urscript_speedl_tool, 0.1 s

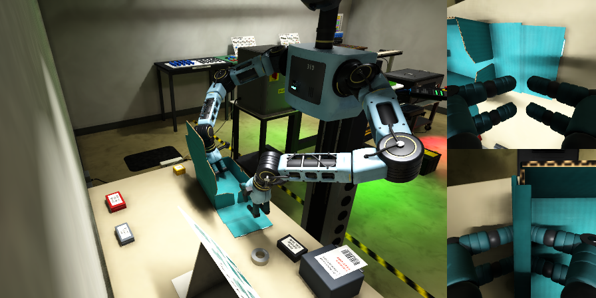R -24 681 1095, 29 95 12, 39 0 -92, 2, tips 19 -9 108, 19 10 108, -19 10 104, -19 -9 103. L 90 595 750, -16 90 41, 35 44 -83, 10, tips 18 13 109, 19 -13 109, -19 -13 109, -19 13 109. Base. Camera 689, 0 46 89, 100 1 0

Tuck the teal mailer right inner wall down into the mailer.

speedl(in_tool([-0.004, 0.009, -0.022, 0.00, 0.00, 0.00]), a=5) # right
rq_move(255) # right
set_thumb([0.000, -0.050, 0.029]) # right
set_index([0.000, 0.071, 0.050]) # right
set_middle([0.000, 0.040, 0.020]) # right
set_ring([0.000, -0.030, 0.020]) # right
speedl(in_tool([0.000, 0.000, 0.000, 0.00, 0.00, 0.00]), a=5) # left
rq_move(232) # left
set_thumb([0.000, 0.000, 0.000]) # left
set_index([0.000, 0.000, 0.000]) # left
set_middle([0.000, 0.000, 0.000]) # left
set_ring([0.000, 0.000, 0.000]) # left
set_base([0.000, 0.000, 0.00])
